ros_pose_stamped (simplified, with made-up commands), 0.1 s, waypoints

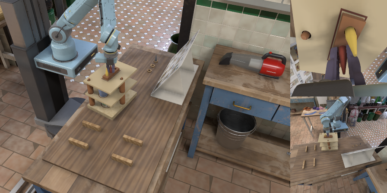R 515 -220 241, 2 0 -100, -95 -30 -2, 13. Base. Camera 1020 -1167 1049, -23 70 -68, 93 35 4
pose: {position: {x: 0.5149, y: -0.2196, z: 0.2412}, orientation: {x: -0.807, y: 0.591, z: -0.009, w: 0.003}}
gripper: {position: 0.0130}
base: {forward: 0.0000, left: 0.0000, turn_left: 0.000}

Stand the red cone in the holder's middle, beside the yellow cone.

pose: {position: {x: 0.5148, y: -0.2195, z: 0.2410}, orientation: {x: -0.804, y: 0.594, z: -0.004, w: 0.001}}
gripper: {position: 0.0260}
base: {forward: 0.0002, left: 0.0004, turn_left: 0.000}
